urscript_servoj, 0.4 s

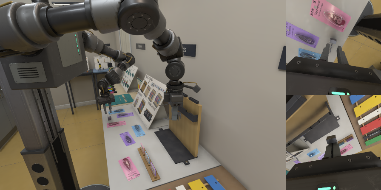R joints 99 9 -126 81 -57 14 -14, 578 -132 220, 0 0 -100, -5 -100 0, 3. L joints 60 37 -128 137 -66 -57 -58, 187 268 70, 0 0 -100, -90 -43 0, 25. Torso joints 940. Base. Camera 448 -710 543, 0 94 -34, 100 -2 -5
servoj([1.7363, 0.1603, -2.1998, 1.4223, -0.9934, 0.2462, -0.2420]) # right
rq_move(249) # right
servoj([1.0420, 0.6377, -2.2256, 2.3939, -1.1513, -0.9931, -1.0154]) # left
rq_move(198) # left
set_torso([0.940])
set_base([0.000, 0.000, 0.0000])

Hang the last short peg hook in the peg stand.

servoj([1.7885, 0.0641, -2.2179, 1.2092, -1.0395, 0.4201, -0.6639]) # right
rq_move(255) # right
servoj([1.0362, 0.6415, -2.2209, 2.3863, -1.1434, -0.9920, -1.0306]) # left
set_torso([0.941])
set_base([0.000, 0.000, 0.0002])
